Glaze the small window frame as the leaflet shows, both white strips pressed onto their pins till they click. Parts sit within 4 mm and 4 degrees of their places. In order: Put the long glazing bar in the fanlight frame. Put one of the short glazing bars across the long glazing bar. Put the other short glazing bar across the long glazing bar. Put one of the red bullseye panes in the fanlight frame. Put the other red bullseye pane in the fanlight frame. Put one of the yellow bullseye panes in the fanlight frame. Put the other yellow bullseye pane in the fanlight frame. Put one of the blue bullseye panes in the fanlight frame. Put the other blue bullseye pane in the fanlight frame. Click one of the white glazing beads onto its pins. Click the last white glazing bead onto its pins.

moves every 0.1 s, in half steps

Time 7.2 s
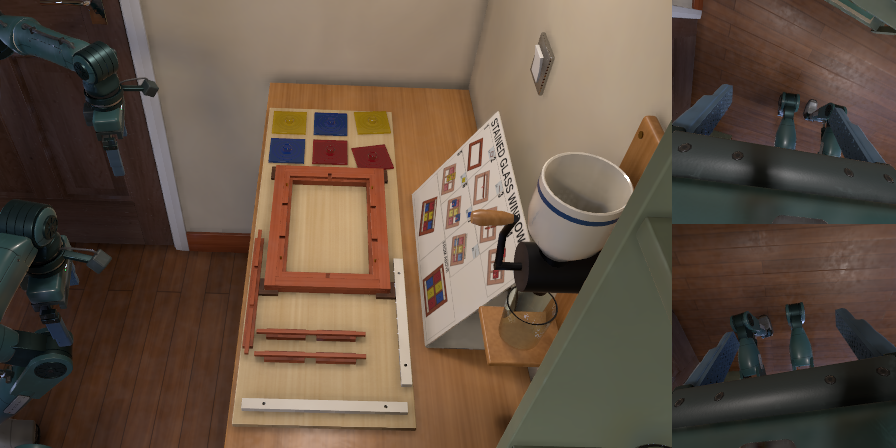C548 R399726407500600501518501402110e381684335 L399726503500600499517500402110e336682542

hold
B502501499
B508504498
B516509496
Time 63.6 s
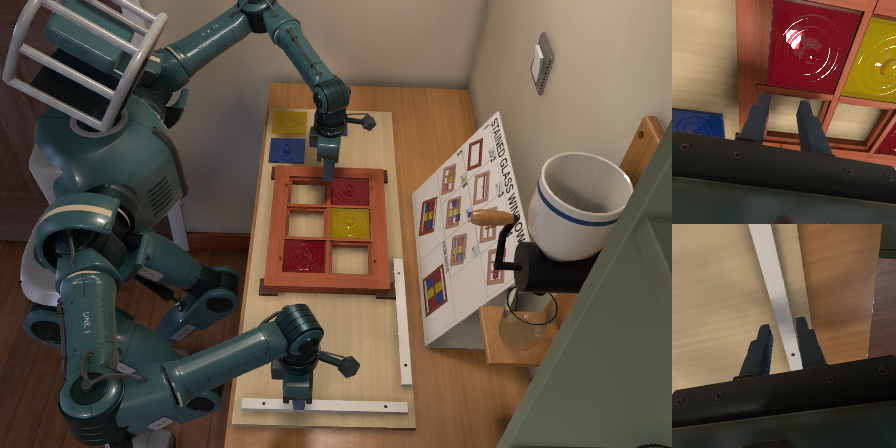C548 R494763389501600500499500400028e427707357 L505760531500600499491499400031e465691590

L457500605501494502500
L456500603501494502500
L456500603503496501500
L457500605502496499500e413524565
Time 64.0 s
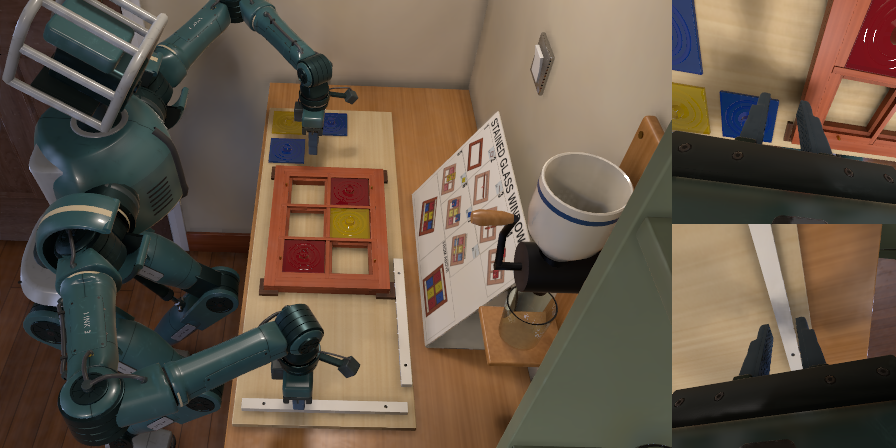C548 R495763389501600500499500400028e427707357 L496760553500600500495500400031e448696607

L457500605500494500500e407528559
L456502603
L456502603501496502500
L456500603
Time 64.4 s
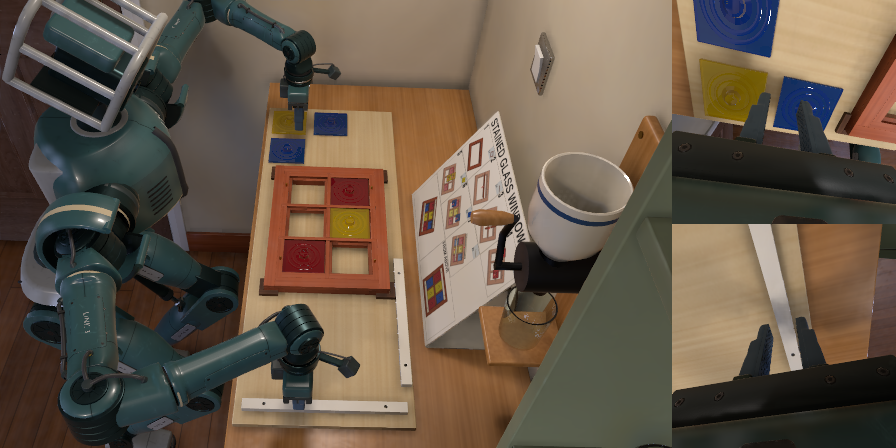C548 R495763389501600500499500400028e427707357 L486760575500600499498499400031e428704619

L460502594
L468506576503498501500
L482512551
L492518527
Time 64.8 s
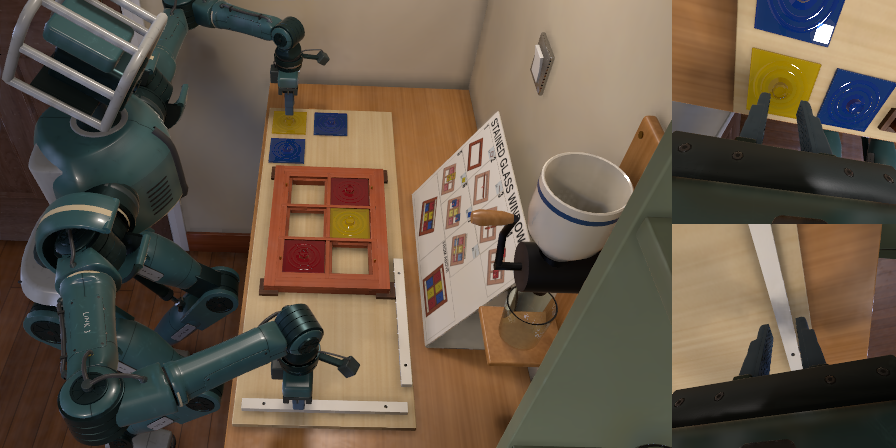C548 R494763389501600500499500400028e427707357 L481761589500600500499500400031e414712622

L497518511
L499512503
hold
hold
hold
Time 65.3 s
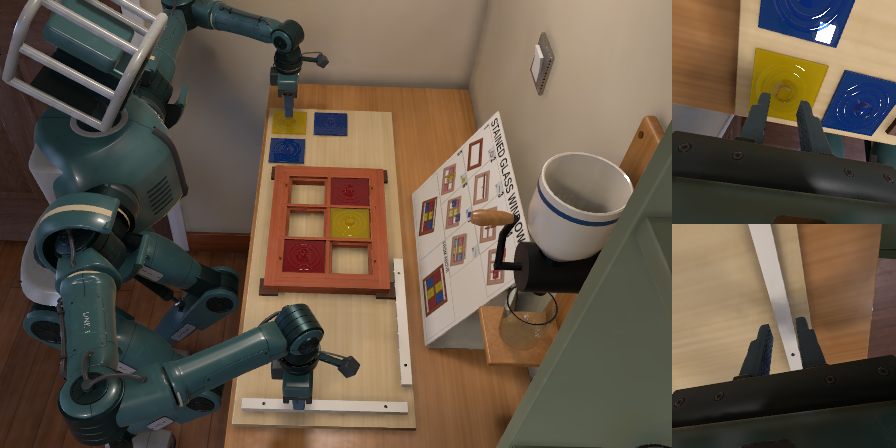C548 R495763389501600500499500400028e427707357 L480764590500600500499500400031e413713623

L502514499
L504528498498500501500
L502532499
L500528500
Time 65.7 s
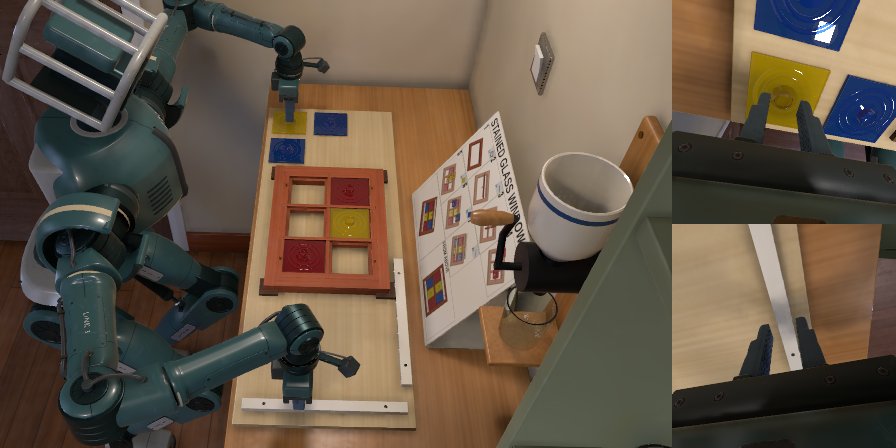C548 R495763389501600500499500400028e427707357 L481767590499600499499499400031e414713622

L500522500
L500516500
hold
L500502500
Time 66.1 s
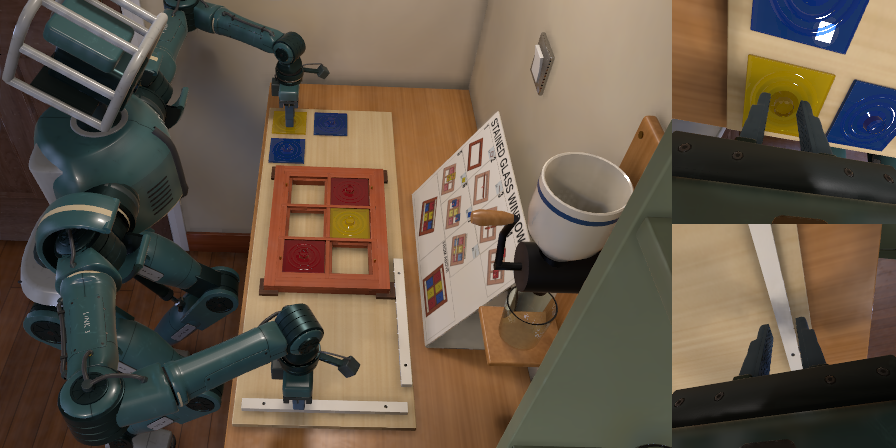C548 R495763389501600500499500400028e427707357 L481772590499600499499499400031e414713622

hold
hold
L500500500500500500469
hold
hold
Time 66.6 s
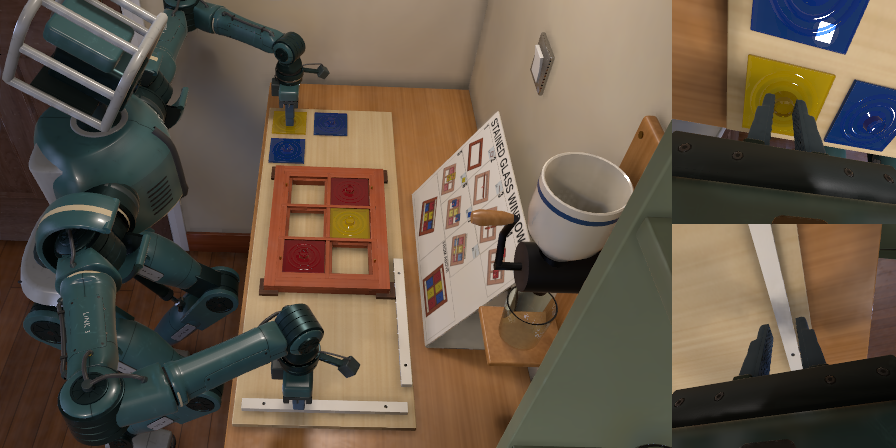C548 R495763389501600500499500400028e427707357 L481772590499600499499499400021e414713623

hold
hold
hold
L500490500
L500476500
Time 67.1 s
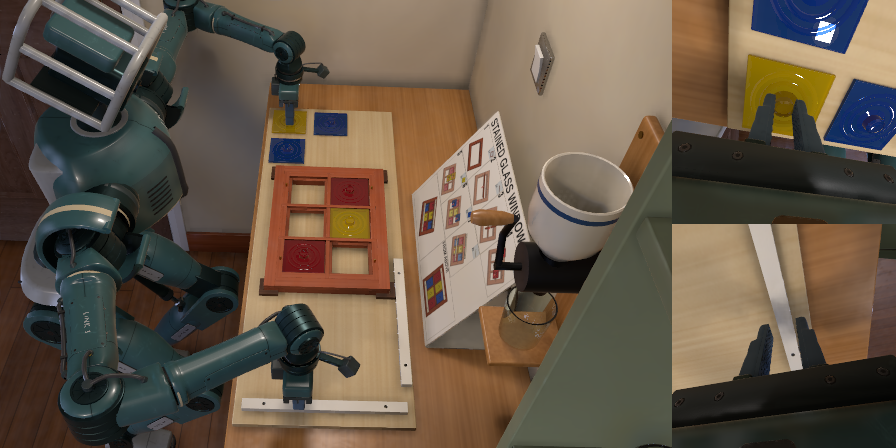C548 R495763389501600500499500400028e427707357 L481770590499600499499499400021e414713623

L501454497
L501434493
L504436478
L506458456
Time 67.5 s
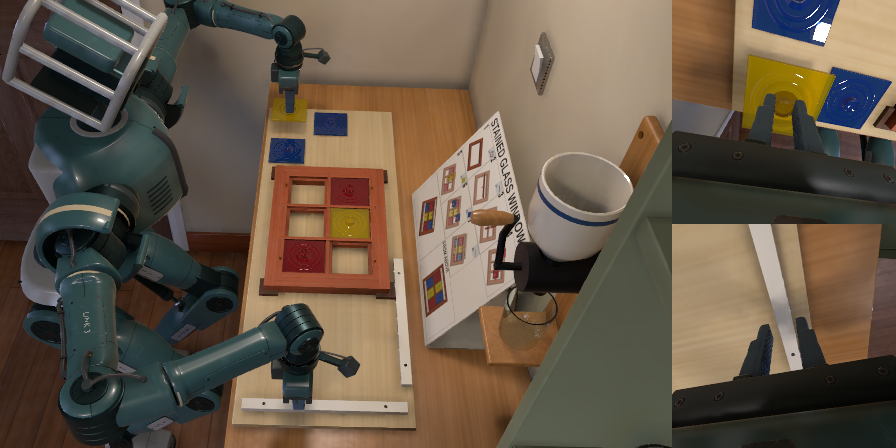C548 R494763389501600500499500400028e427707357 L481760588499600499499499400021e415711622

L510482431e543466491
L513494411
L517498400
L516500396
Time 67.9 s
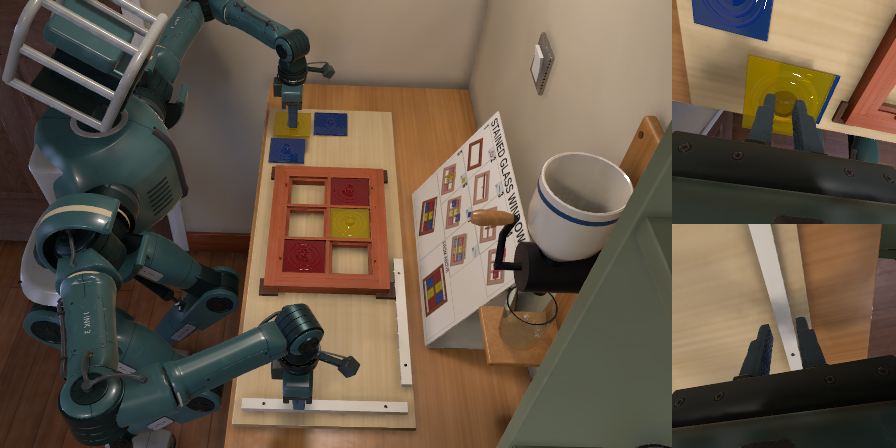C548 R495763389501600500499500400028e427707357 L484757570499600500499500400021e427703619

L515500394
L517500393e584456453
L517500393e583456444
L516500396
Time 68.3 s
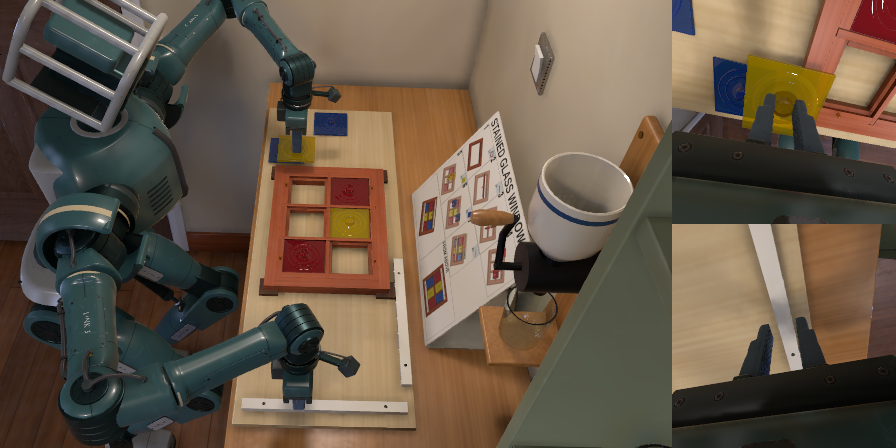C548 R495763389501600500499500400028e427707357 L487757545499600500499500400021e445694609

L516500396
L518500395
L517498393e570476419
L516498396e563478414
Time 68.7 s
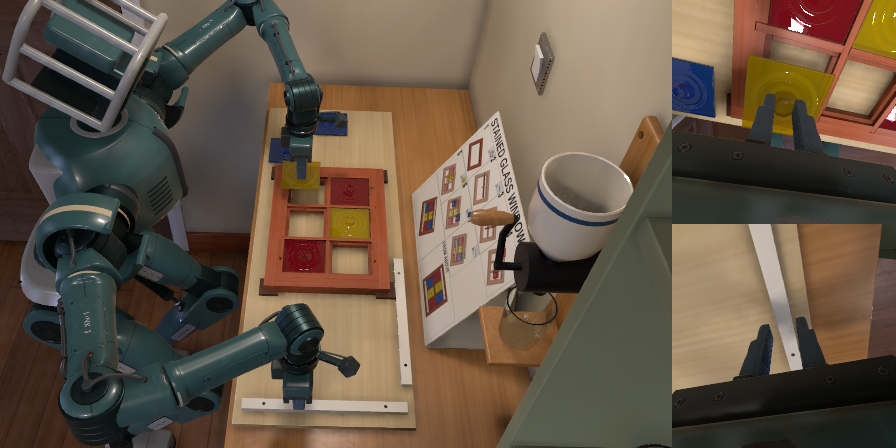C548 R495763389501600500499500400028e427707357 L491757523499600500499500400021e461689593

L516498396e557484412
L517500397e552494411
L514506408e542500418
L510514426e530504434
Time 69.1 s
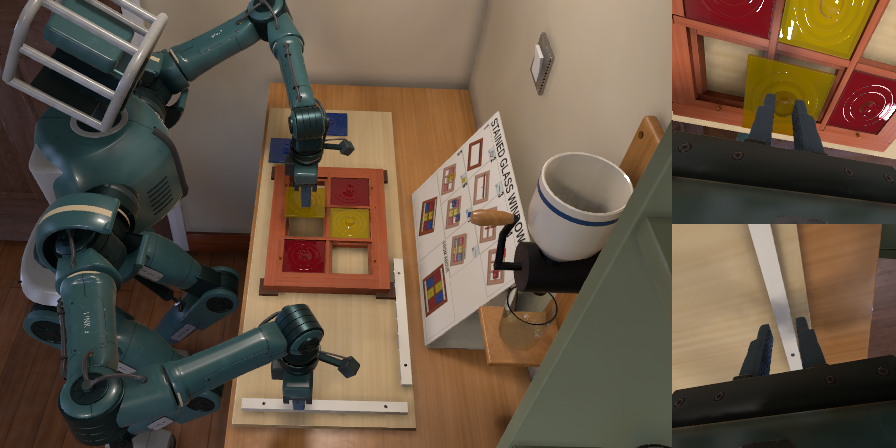C548 R495763389501600500499500400028e427707357 L494758504498600500499500400021e472687574

L507522453
L505524479
L503520494
L501512497
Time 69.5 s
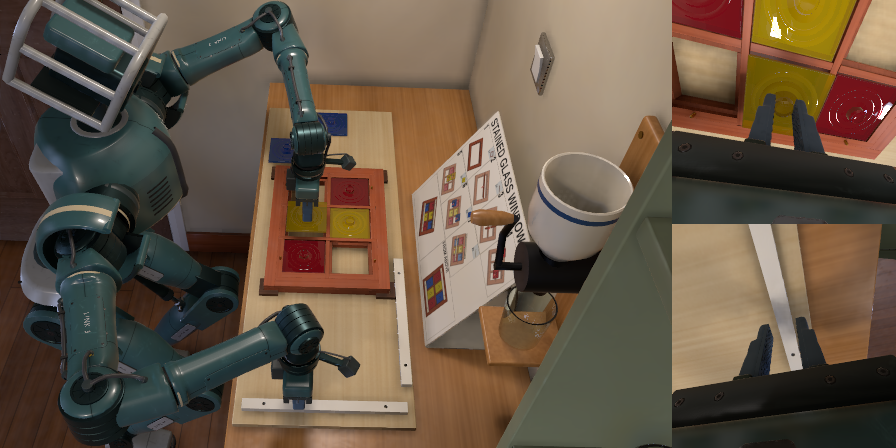C548 R495763389501600500499500400028e427707357 L495763498499600499499499400021e475689568

L500506500
hold
hold
hold
L500504500
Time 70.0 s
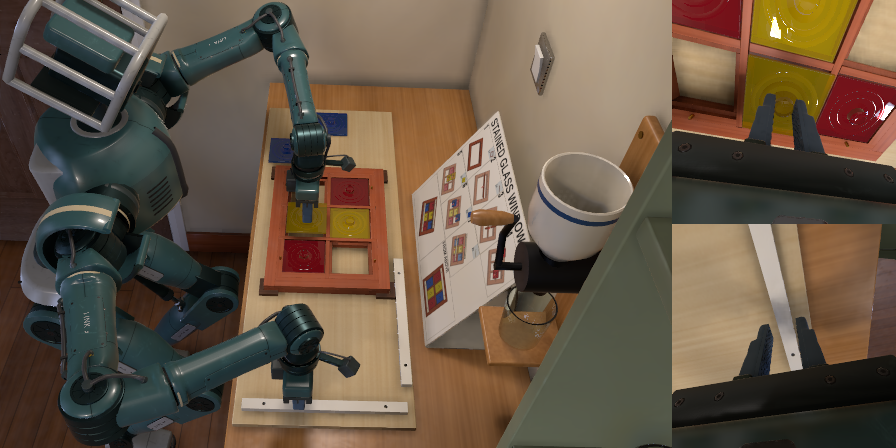C548 R495763389501600500499500400028e427707357 L495763498499600499499499400021e475689568

L500512500
L500514500
L498512501
L495508503
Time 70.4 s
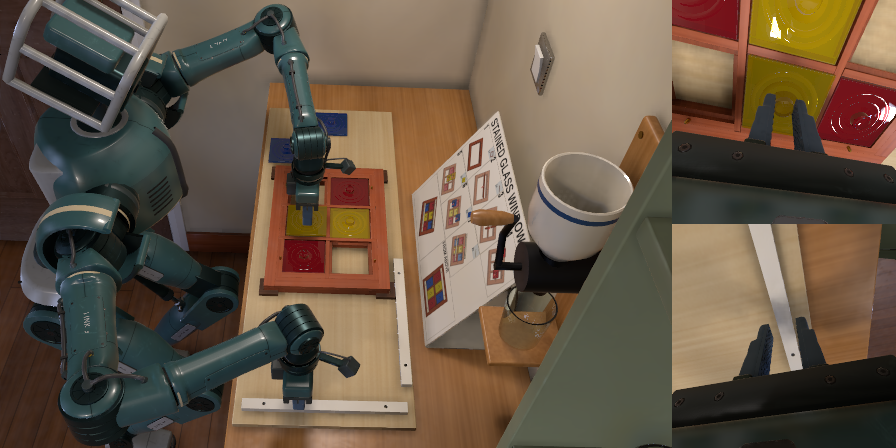C548 R495763389501600500499500400028e427707357 L495766498499600499499499400021e476690568

L494506506
L497506504
L502508499
L501506497
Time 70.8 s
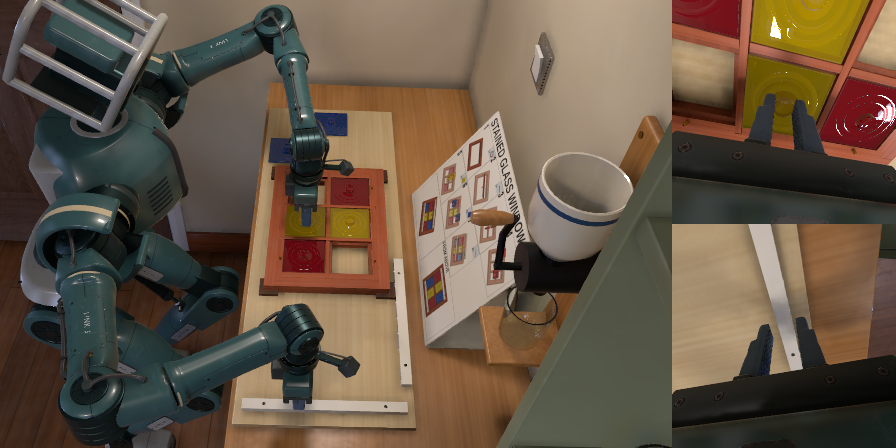C548 R495763389501600500499500400028e427707357 L494767499499600499499499400021e476691569

hold
L500500500
hold
L500500500500500500511
hold
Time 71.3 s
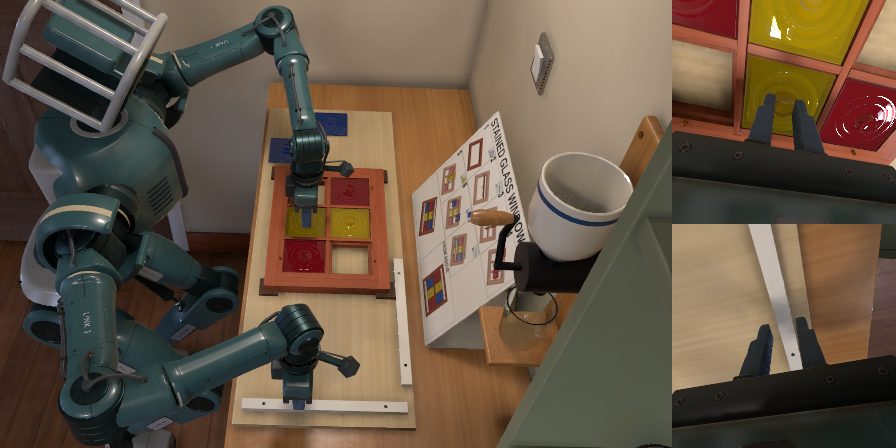C548 R495763389501600500499500400028e427707357 L494768498499600499499499400023e476691568

hold
hold
L500498500
L499484503
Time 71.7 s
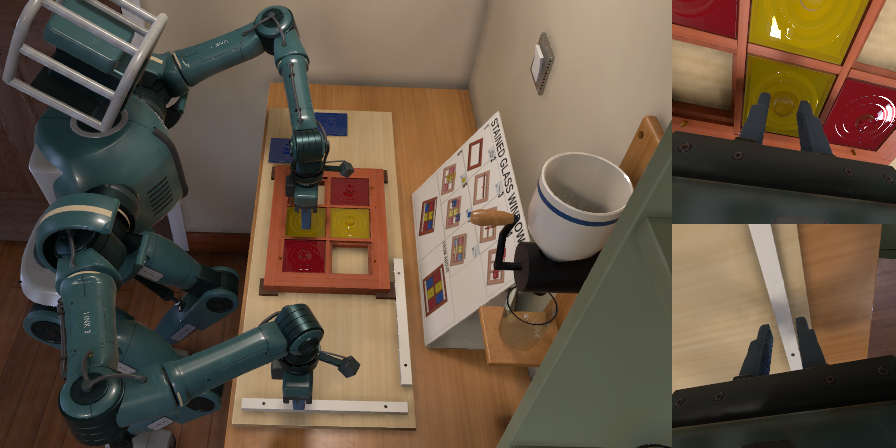C548 R495763389501600500499500400028e427707357 L494767498499600499499499400032e476691568

L498468508
L494460526
L489464547e473478546
L486478571e464484567
